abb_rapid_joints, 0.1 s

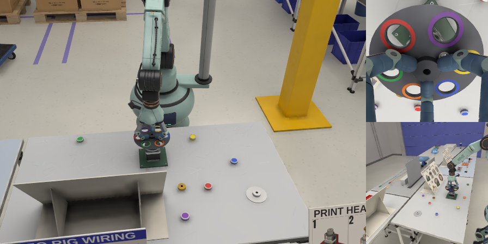R joints 3 11 114 0 47 -123, 410 -20 114, 0 0 -100, -50 87 0, 27, tips 0 -22 131, 19 11 132, -18 10 132. Torso joints 268. Base. Camera 1454 64 990, -79 2 -61, 1 100 2
MoveAbsJ [2.6,11.2,113.5,0.2,47.3,-122.6], vmax, fine, tool0;
g_MoveTo 27.2;
Set_thumb [0.0,-22.2,131.4];
Set_index [19.3,11.1,131.8];
Set_middle [-17.6,10.2,131.6];
Set_torso [268.5];
Set_base [0.0,0.0,0.0];

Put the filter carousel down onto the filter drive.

MoveAbsJ [2.6,11.7,113.9,0.2,46.3,-122.6], vmax, fine, tool0;
g_MoveTo 12.6;
Set_thumb [0.0,-13.5,127.5];
Set_index [6.0,3.3,123.4];
Set_middle [-5.1,3.3,123.6];
Set_base [-0.2,0.1,0.0];
